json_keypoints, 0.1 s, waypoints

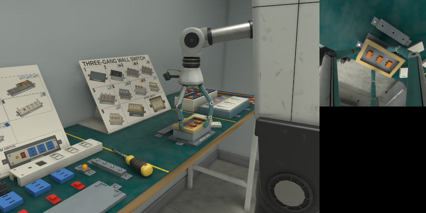R 391 -391 56, 0 0 -100, -1 -100 0, 93, tips 0 -48 199, 46 29 199, -47 29 199. Base. Camera -28 354 359, 57 -77 -27, -80 -59 1
{"arm": {"points": [391.5, -391.0, 176.2, 391.8, -334.5, 56.3, 390.7, -447.2, 56.1], "thumb": [0.0, -48.3, 198.9], "index": [46.2, 29.4, 198.9], "middle": [-46.9, 29.1, 199.1]}, "base": [0.0, 0.0, 0.000]}

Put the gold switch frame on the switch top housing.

{"arm": {"points": [389.7, -389.8, 174.3, 390.3, -340.6, 54.5, 390.0, -437.9, 54.1], "thumb": [0.0, -38.9, 198.3], "index": [21.1, 20.6, 196.0], "middle": [-21.2, 20.5, 196.1]}, "base": [0.0, -0.1, 0.000]}
